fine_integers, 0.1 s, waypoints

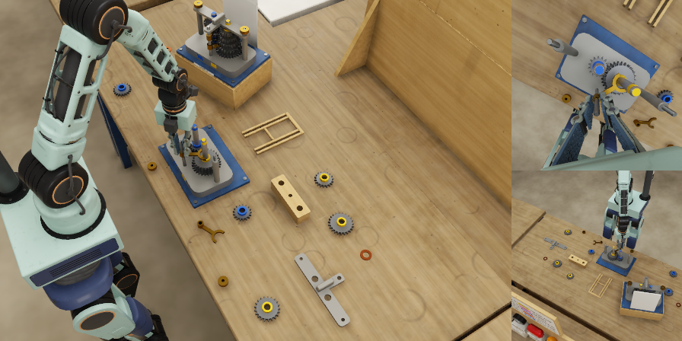R 361 150 121, -1 0 -100, 71 -70 -1, 17. Base. Camera 86 -751 1301, 29 50 -81, 87 -50 0
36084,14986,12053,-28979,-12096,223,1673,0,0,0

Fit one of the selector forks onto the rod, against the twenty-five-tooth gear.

36095,14970,11175,-29059,-11974,137,0,14,-1,0
